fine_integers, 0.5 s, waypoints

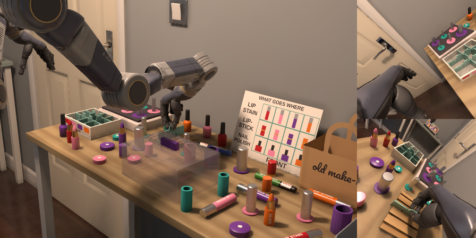R 582 -95 60, 1 0 -100, 1 100 0, 3, tips 15 37 124, 24 55 125, 6 55 125, -10 40 66, -21 39 59. L 382 378 192, 0 0 -100, -100 0 0, 96, tips 15 12 123, 21 -106 124, 4 -106 125, -13 -107 122, -28 -104 102. Base. Camera -341 -1016 539, 68 65 -33, 70 -72 2
58167,-9530,5984,190,31336,42,276,1490,3725,12400,2404,5541,12529,642,5460,12489,-1023,4030,6571,-2142,3935,5926,38216,37836,19190,22209,-22207,-29,9600,1505,1198,12309,2111,-10565,12424,401,-10619,12530,-1255,-10690,12154,-2815,-10436,10223,0,0,0

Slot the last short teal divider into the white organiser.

58202,-9534,8403,318,31335,139,13,1687,5322,11861,2224,4772,12265,555,4675,12176,-1023,4030,6271,-2142,3935,5726,38220,37874,19170,22218,-22216,-31,9600,1502,1198,12309,2111,-10565,12424,401,-10619,12530,-1256,-10690,12154,-2816,-10435,10223,10,-11,0
